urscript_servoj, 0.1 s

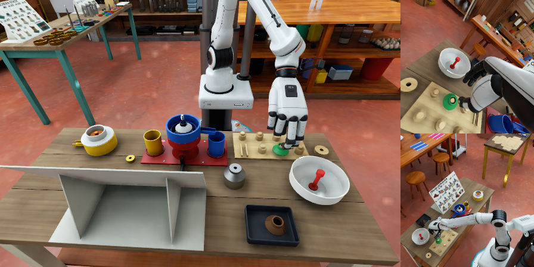R joints -25 7 111 -40 35 39, 619 212 848, 1 0 -100, 100 -2 1, 47, tips 21 32 176, 33 100 178, 9 100 178, -14 57 94, -31 55 84. Torso joints 330. Camera 1170 -40 1328, -76 -5 -65, -5 100 -2
servoj([-0.4276, 0.1219, 1.9393, -0.6990, 0.6182, 0.6835])
rq_move(168)
set_thumb([0.021, 0.032, 0.176])
set_index([0.033, 0.100, 0.178])
set_middle([0.009, 0.100, 0.178])
set_ring([-0.014, 0.057, 0.094])
set_little([-0.031, 0.055, 0.084])
set_torso([0.330])

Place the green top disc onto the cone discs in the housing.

servoj([-0.4656, 0.0895, 2.0062, -0.7338, 0.6179, 0.7509])
set_ring([-0.014, 0.058, 0.093])
set_little([-0.030, 0.055, 0.084])
